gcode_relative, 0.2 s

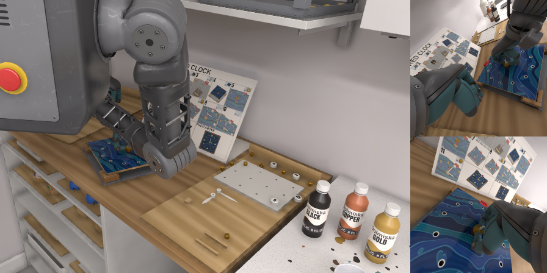R 462 -97 932, 0 0 -100, 48 -88 0, 10, tips 17 29 107, 18 63 108, 6 45 63, -10 43 56. L 601 1 1024, 0 0 -100, 9 100 0, 0, tips 21 -44 80, 17 -48 124, 7 -44 74, -10 -40 66. Base. Camera -573 -341 1522, 89 -1 -45, 2 -100 6

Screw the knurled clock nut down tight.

T1 G91 G1 X0.0 Y0.0 Z0.0 A0.0 B0.0 C0.0 S12.6
T1 M100 (thumb) -0.6 -6.7 1.9
T1 M100 (index) -0.4 6.6 1.5
T1 M100 (ring) 0.0 -1.8 0.0
